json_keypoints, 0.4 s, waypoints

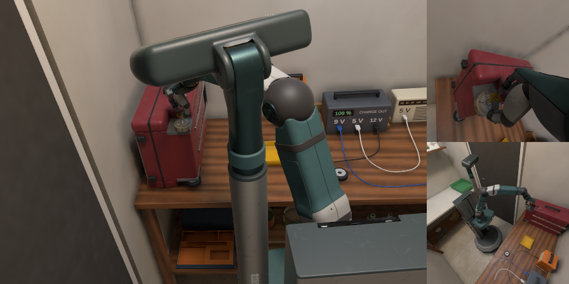R 551 336 1011, -4 -3 -100, 84 55 -5, 10, tips 17 29 107, 18 64 108, 7 44 67. Base. Camera -428 194 1643, 79 4 -61, -2 -99 -10
{"arm": {"points": [556.2, 339.6, 1130.7, 538.4, 327.7, 1011.6, 563.8, 344.3, 1010.1], "thumb": [17.2, 28.5, 106.7], "index": [17.6, 64.0, 108.2], "middle": [6.6, 43.9, 67.0]}, "base": [0.0, 0.0, 0.000]}

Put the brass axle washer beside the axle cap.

{"arm": {"points": [609.1, 375.3, 1139.2, 595.5, 366.3, 1019.9, 612.2, 377.2, 1018.8], "thumb": [17.2, 31.2, 105.3], "index": [18.5, 59.3, 106.2], "middle": [6.6, 44.9, 65.0]}, "base": [-0.1, 0.0, 0.000]}
